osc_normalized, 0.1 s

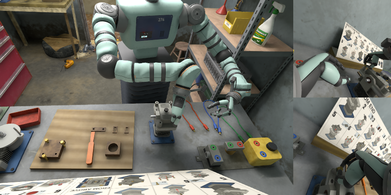R 558 -45 160, 0 1 -100, 78 -62 -1, 3, tips 15 28 91, 16 49 92, 5 38 53. L 542 136 156, -20 -95 -26, -98 21 0, 12, tips 13 -22 104, 13 -56 105, 5 -37 62. Base. Camera 871 -292 678, -65 24 -72, 29 96 6

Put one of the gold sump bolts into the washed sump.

[0.003, 0.000, 0.000, 0.003, 0.003, 0.210, 0.90, 0.000, 0.000, 0.000, 0.000, 0.000, 0.000, 0.000, 0.000, 0.000, 0.000, 0.002, 0.000, 0.000, 0.000, 0.000, 0.71, 0.000, 0.000, 0.000, 0.000, 0.000, 0.000, 0.000, 0.000, 0.000, 0.000, 0.000, 0.000]
